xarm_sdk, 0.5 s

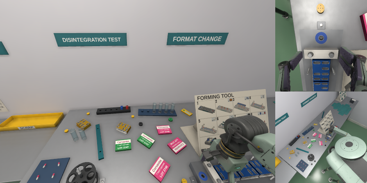R 510 -249 52, 0 0 -100, 96 27 0, 98. Base. Camera 246 15 540, 86 14 -49, 16 -99 0
arm.set_servo_cartesian([510.0, -249.1, 52.2, 179.9, 0.2, 105.6])
arm.set_gripper_position(692)
base.move(0.0, 0.0, 0.0)

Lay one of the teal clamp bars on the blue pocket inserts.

arm.set_servo_cartesian([521.0, -153.1, 107.5, 179.9, 0.1, 123.4])
arm.set_gripper_position(310)
base.move(0.0, 0.2, 0.0)
